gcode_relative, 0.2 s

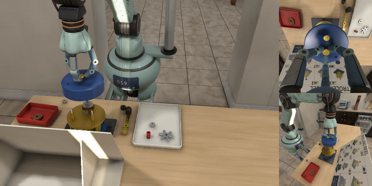R 566 10 253, 0 0 -100, 39 92 0, 15, tips 0 -13 146, 14 9 146, -15 9 146. Base. Camera 1197 334 661, -80 -18 -57, -22 98 0

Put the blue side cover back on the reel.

G91 G1 X0.8 Y-3.7 Z-6.2 A0.1 B0.1 C-0.3 S0.4
